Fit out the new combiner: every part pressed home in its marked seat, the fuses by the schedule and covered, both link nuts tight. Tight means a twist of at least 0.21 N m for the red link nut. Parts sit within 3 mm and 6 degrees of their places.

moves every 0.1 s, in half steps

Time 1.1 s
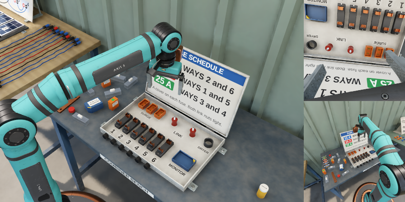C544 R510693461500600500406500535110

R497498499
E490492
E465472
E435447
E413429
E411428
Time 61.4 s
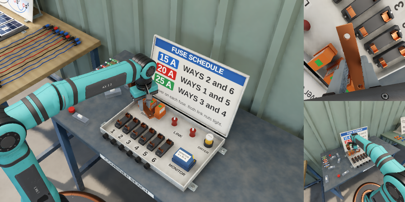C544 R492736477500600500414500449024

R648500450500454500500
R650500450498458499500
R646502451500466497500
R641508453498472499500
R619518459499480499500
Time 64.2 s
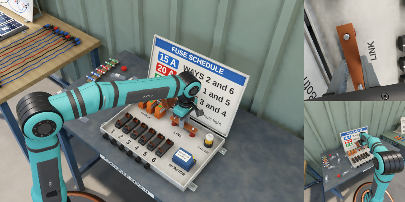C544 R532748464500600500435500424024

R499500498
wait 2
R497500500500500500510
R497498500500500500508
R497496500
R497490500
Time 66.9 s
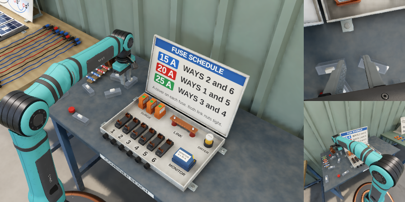C544 R464735525501600499439500421032

R394498612501496502500
R395500613
R397498616
R399500615501498502500
R400500617
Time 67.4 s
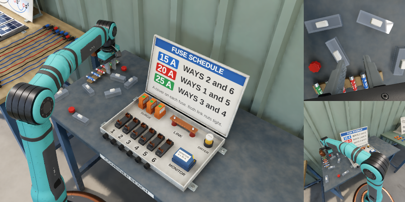C544 R444735547500600499441500420032

R404506616
R409522609501498502500
R419540596
R441552568
R462552543
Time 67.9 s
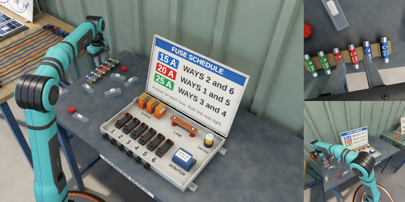C544 R429742566500600499441499419032

R481536519
hold
hold
R502500499
hold
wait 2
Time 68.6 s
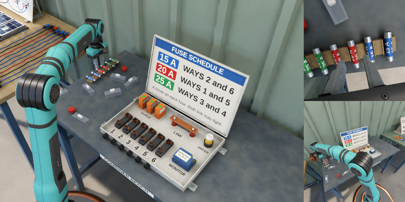C544 R427745568500600500441500419032

hold
R503498498
hold
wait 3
R500510497500500500494
R500524497
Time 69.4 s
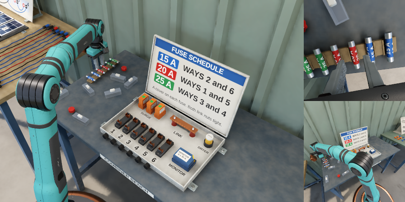C544 R427746568500600500441500419028

R500538497
R500542497
R500538497
R499530498
hold
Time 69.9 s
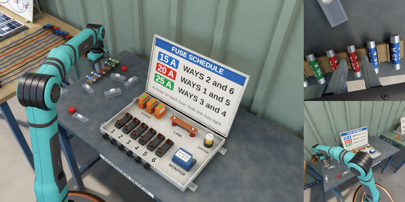C544 R427753567500600500441499419026

hold
R502500499
hold
R502498499
hold
R499498498502500499474
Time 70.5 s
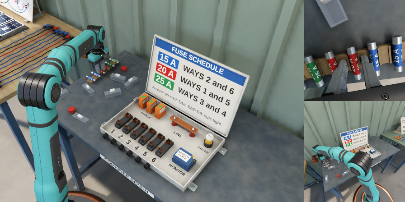C544 R427754568500600500441500419024

hold
hold
R500498497500500500500
R500494497
R502474496
R505452489500504500500
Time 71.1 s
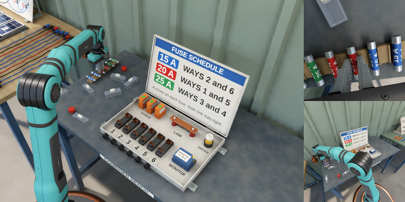C544 R427753567500600500441500419012

R520432466500512500500
R536426437500522500500
R555438406500532500500
R567458385500542500500
R576478371500548500500
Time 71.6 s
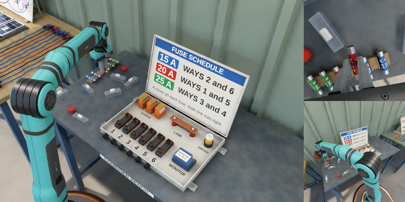C544 R436742554500600500428500431012

R578490365500552500500
R579494364499554499500
R579496364498554499500
R579498365498554499500
R580498364498554499500
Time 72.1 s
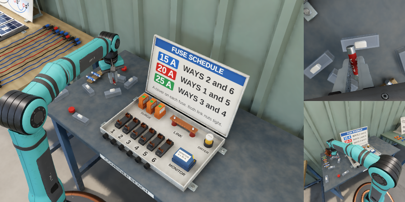C544 R451742528500600500408500460012

R579498363498552499500
R579498364498552499500
R579498363498554499500
R578498364500554498500
R580498363500554498500
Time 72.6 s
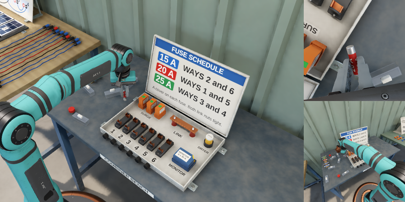C544 R466742502499600500400499494012

R579498363500554498500
R581496364498554498500
R579498364498554498500
R580498365498552498500
R579498364498552498500
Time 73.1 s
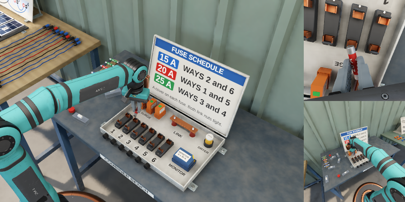C544 R481742477500600500404499530012

R579498364498552499500
R580498364497554499500
R578500367499550498500
R573504375499546498500
R558508396499534498500
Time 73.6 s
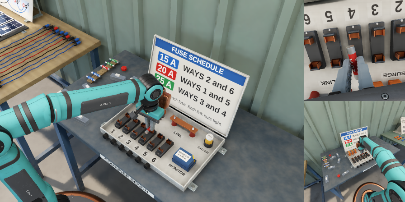C544 R496742452500600501419499559012

R544514423499524498500
R526512452
hold
hold
hold
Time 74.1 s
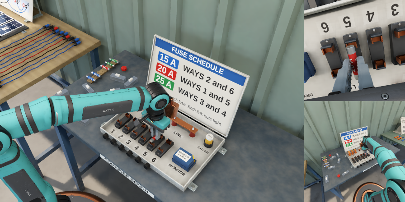C544 R501744444500600500424500565012

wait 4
R496498501
hold
hold
hold
R499496498
hold
hold
R499508498
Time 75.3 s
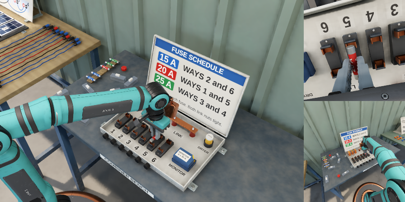C544 R501744444500600500424500565012

R499518498
R497526497
R497528497
R496528498
R497526500
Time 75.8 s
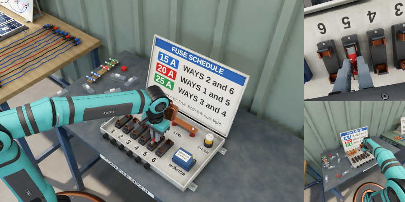C544 R500748444500600500424500565012

R499530498
R499536498
R499532498
R499528498
R499516498
R499502498
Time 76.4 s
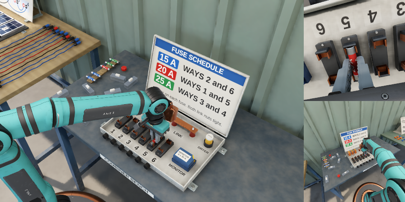C544 R500750444501600500424500565012

R499500498
hold
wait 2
R499498498498500501514
R499496498
hold
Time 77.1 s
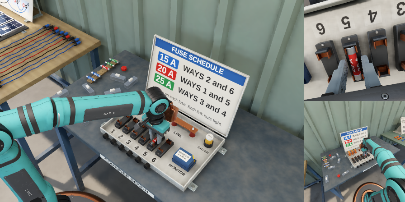C544 R501750444500600500424500565026

R497490500
R497476500
R494460505500502500500
R481454524500504500500
R465460549500510500500
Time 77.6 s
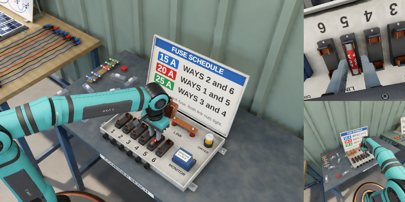C544 R499745446500600500425500566026

R444472578500518500500
R428482602500528500500
R418490618501536501500
R413494625501544501500
R410496627501550501500
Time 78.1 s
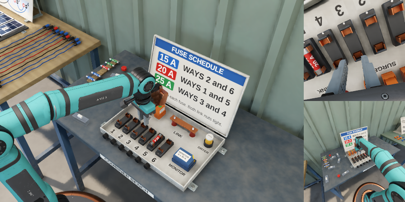C544 R486742466500600499440501580026

R410498628502552501500
R409498627502554501500
R410500628502554501500
R411498627502554501500
R411498630502554501500
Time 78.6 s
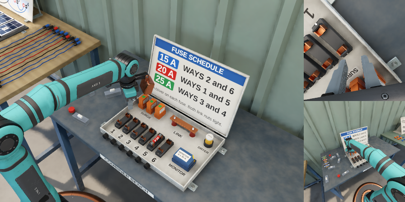C544 R470742490500600499471501596026

R410498628502554501500
R410500630502554501500
R411500628502554500500
R411500629502554500500
R411498628500554500500
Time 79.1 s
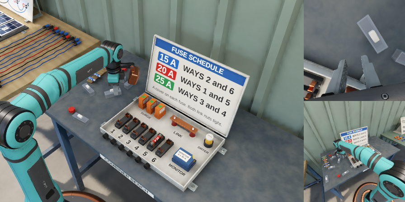C544 R453742515501600500506500600026

R412498629500554502500
R411498630500552502500
R411500629502552502500
R410500629502552501500
R412500627503550501500
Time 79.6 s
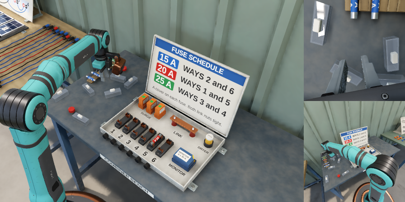C544 R436742540500600500540500592026

R416502624501544502500
R420506616501536502500
R435514593500526500500
R452518567500516500500
R472516538
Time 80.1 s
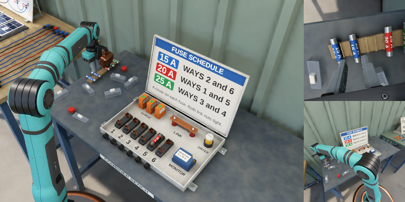C544 R423744559500600499558500581026

R485508518501504502500
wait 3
R502498499
hold
hold
R502498496
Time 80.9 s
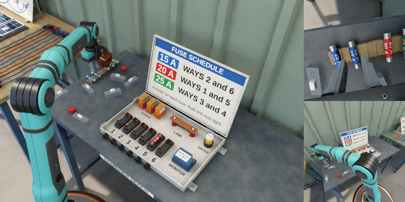C544 R422745561500600500559500581026

R502498496
hold
R503498498
hold
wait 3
R499510498
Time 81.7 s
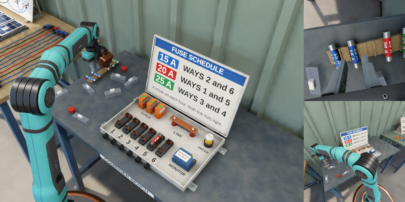C544 R422745561500600500559500581026

R496524498
R496538498
R499542498
R500538497
R500530497
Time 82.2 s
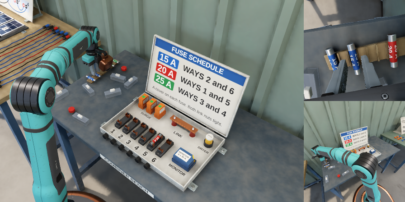C544 R422752561500600500559500581026

hold
hold
hold
hold
R502498499500500500474
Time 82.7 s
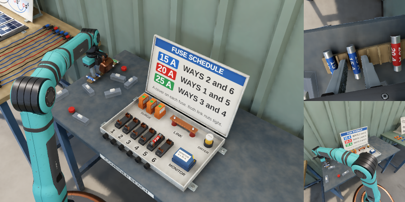C544 R422754561500600500559500581026

hold
hold
hold
R499496498
R500478497
R502458493502496499500
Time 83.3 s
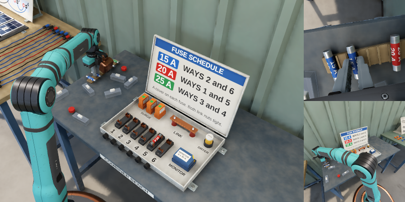C544 R422753561500600500559500581012

R513436473502486499500
R525426450500474500500
R542436424500462500500
R552454407500456500500
R559474394500452500500
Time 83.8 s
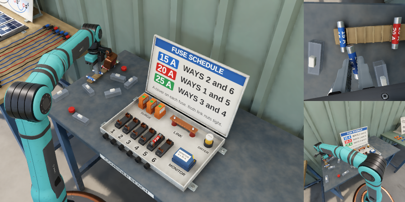C544 R428742550500600500542500591012

R559486390500450500500
R561494387500450500500
R561496388500450500500
R561498388499450498500
R562498390500450498500
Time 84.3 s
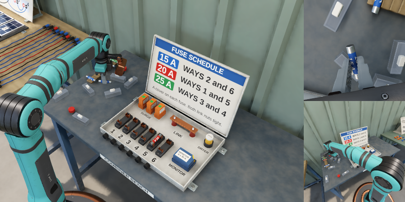C544 R440742529499600500510500600012

R560498389500450498500
R561498390500450498500
R560498388500450500500
R560498388500450500500
R560498387498450500500
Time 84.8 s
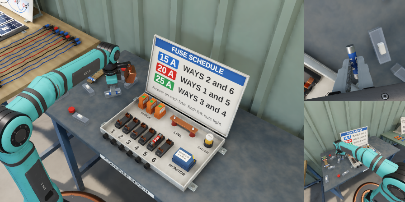C544 R452742508499600501477499597012

R560496388498450498500
R560498388499450498500
R560496390501450498500
R560498389500450500500
R561498389500450500500
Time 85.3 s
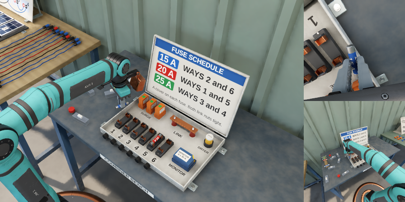C544 R464741487499600500446499584012

R558502390498450499500
R555504395498452499500
R545510414498462499500
R533512433499472499500
R520510460
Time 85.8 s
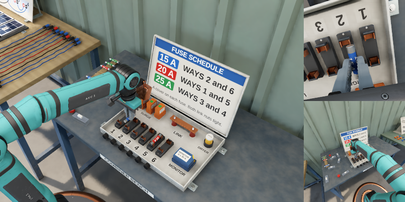C544 R473743470499600500426500567012

R511506479
hold
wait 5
R496498498
hold
hold
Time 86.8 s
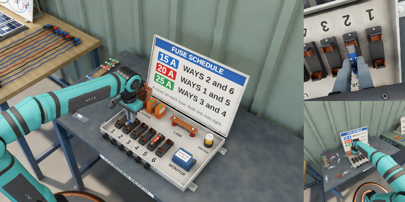C544 R474744468500600499424500565012

R496508498
R496518498
R496526498
R496528498
R496526498
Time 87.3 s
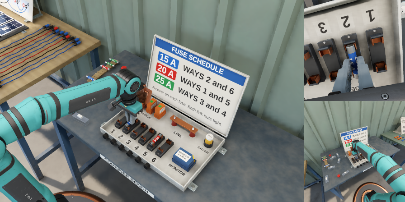C544 R473747468500600499424500565012

R497526497
R497532500
R497538500
hold
hold
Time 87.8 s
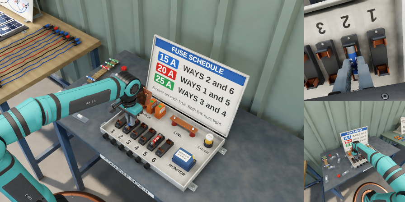C544 R473750468501600500424501565013

R497514500
R497502500
R497498500
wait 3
R497496500501502502514
hold
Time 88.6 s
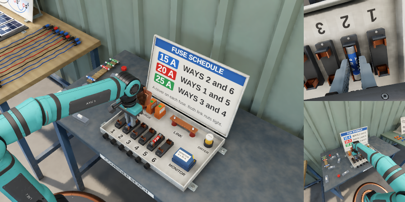C544 R473750468500600500424500566026

R496494498
R497490497
R499476498
R498462504
R491458526500508500500
